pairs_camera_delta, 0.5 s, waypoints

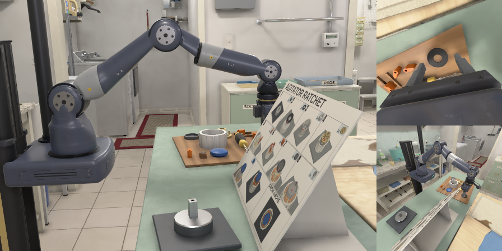R 259 45 1247, 3 97 24, 4 24 -97, 76. Base. Camera 1269, -3 -97 -23

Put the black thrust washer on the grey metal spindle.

position x=-2 y=-1 z=+5 rotation rx=+0.1 ry=-0.1 rz=+0.0 | base forward=+0 left=+0 turn_left=+0.0
